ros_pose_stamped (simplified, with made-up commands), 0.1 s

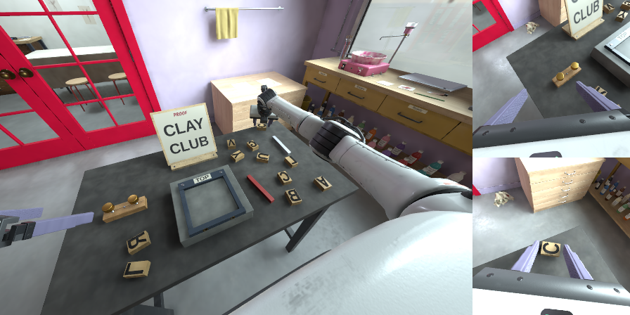R 750 -470 36, 52 -33 -79, -54 -84 0, 63. L 490 284 122, 50 -29 -82, -50 -86 0, 128. Base. Camera 144 -35 496, 65 -30 -70, -42 -91 0
right_pose: {position: {x: 0.7498, y: -0.4696, z: 0.0362}, orientation: {x: 0.908, y: -0.264, z: 0.311, w: 0.093}}
right_gripper: {position: 0.0633}
left_pose: {position: {x: 0.4903, y: 0.2841, z: 0.1218}, orientation: {x: 0.920, y: -0.249, z: 0.291, w: 0.078}}
left_gripper: {position: 0.1280}
base: {forward: 0.0000, left: 0.0000, turn_left: 0.000}

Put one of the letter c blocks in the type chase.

right_pose: {position: {x: 0.7507, y: -0.4700, z: 0.0242}, orientation: {x: 0.908, y: -0.265, z: 0.312, w: 0.092}}
left_pose: {position: {x: 0.4903, y: 0.2840, z: 0.1220}, orientation: {x: 0.920, y: -0.249, z: 0.291, w: 0.078}}
base: {forward: -0.0001, left: 0.0000, turn_left: 0.000}
